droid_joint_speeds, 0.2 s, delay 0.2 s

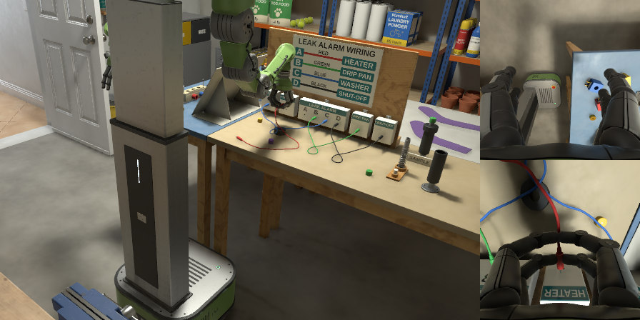R joints -8 25 17 68 125 142 41, 582 -122 92, -1 0 -100, -4 100 0, 0, tips 18 -7 131, 18 5 130, -18 10 129, -18 -11 129. L joints 69 -16 77 48 127 139 -125, 235 589 129, 0 0 -100, 100 -6 0, 126, tips 18 74 147, 18 -74 147, -18 -74 147, -18 74 147. Torso joints 765. Base. Camera -1019 -1007 746, 73 50 -46, 58 -81 5

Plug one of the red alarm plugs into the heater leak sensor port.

[-0.01, 0.19, -0.21, -0.22, 0.26, -0.41, 0.27, 1.00, 0.000, 0.000, 0.000, 0.000, 0.000, 0.000, 0.000, 0.000, 0.000, 0.000, 0.000, 0.000, 0.00, 0.00, 0.00, 0.00, 0.00, 0.00, 0.00, 0.00, 0.000, 0.000, 0.000, 0.000, 0.000, 0.000, 0.000, 0.000, 0.000, 0.000, 0.000, 0.000, 0.000, 0.000, 0.000, 0.00]
